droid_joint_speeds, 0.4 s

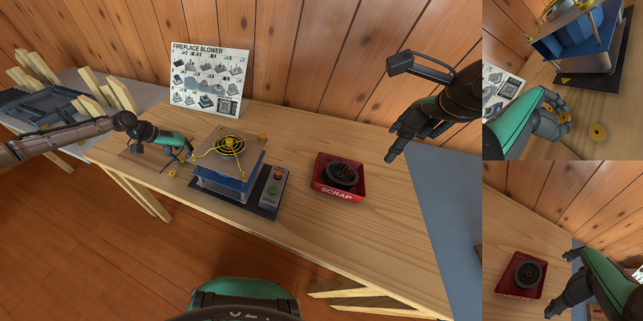R joints 110 82 -88 132 -116 95 -99, 438 -322 228, 0 0 -100, 82 -57 0, 96, tips 15 -12 123, 23 106 124, 6 106 126, -10 40 66, -22 39 60. L joints 82 64 -90 89 111 -46 -50, 536 264 25, 2 0 -100, -49 87 -1, 18, tips 16 -30 124, 24 -63 125, 6 -65 125, -10 -40 63, -21 -39 57. Torso joints 233. Base. Head 4 41. Camera 143 6 481, 65 5 -75, 7 -100 -1

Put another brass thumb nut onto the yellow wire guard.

[0.00, 0.00, 0.00, 0.00, 0.00, 0.00, 0.00, 0.00, 0.000, 0.000, 0.000, 0.000, 0.000, 0.000, 0.000, 0.000, 0.000, 0.000, 0.000, 0.000, 0.000, 0.000, 0.000, 0.02, 0.01, 0.02, 0.02, -0.01, -0.04, 0.03, 0.96, -0.002, -0.001, 0.001, 0.000, 0.000, 0.000, 0.000, 0.002, -0.001, 0.000, 0.000, -0.011, 0.001, -0.003, -0.006, 0.000, 0.000, 0.000, 0.000, 0.00, 0.00]
